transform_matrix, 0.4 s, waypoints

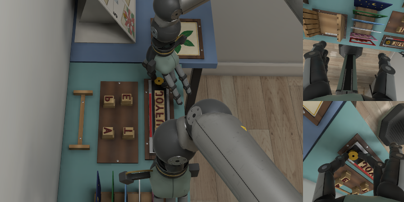R 441 -473 36, 1 0 -100, -73 69 -1, 20, tips 0 -21 144, 23 90 139, 0 18 146, -23 90 139. L 485 -28 250, 0 0 -100, 0 -100 0, 126, tips 0 76 145, 23 -74 147, 0 -74 147, -23 -74 147. Base. Camera 597 361 1214, -9 -54 -84, -99 9 5
right matrix: -0.688 -0.725 0.008 0.441 -0.725 0.688 -0.003 -0.473 -0.004 -0.008 -1.000 0.036; gripper: 0.020; thumb: 0.000 -0.021 0.144; index: 0.023 0.090 0.139; middle: 0.000 0.018 0.146; ring: -0.023 0.090 0.139
left matrix: 1.000 0.000 -0.003 0.485 0.000 -1.000 0.002 -0.028 -0.003 -0.002 -1.000 0.250; gripper: 0.126; thumb: 0.000 0.076 0.145; index: 0.023 -0.074 0.147; middle: 0.000 -0.074 0.147; ring: -0.023 -0.074 0.147
base: 0.000 0.000 0.000

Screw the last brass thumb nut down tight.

right matrix: -0.547 -0.837 0.012 0.441 -0.837 0.547 -0.005 -0.473 -0.003 -0.012 -1.000 0.037; gripper: 0.023; thumb: 0.000 -0.023 0.144; index: 0.023 0.094 0.136; middle: 0.000 0.018 0.145; ring: -0.023 0.094 0.136
left matrix: 1.000 0.000 -0.004 0.485 0.000 -1.000 0.002 -0.028 -0.004 -0.002 -1.000 0.251
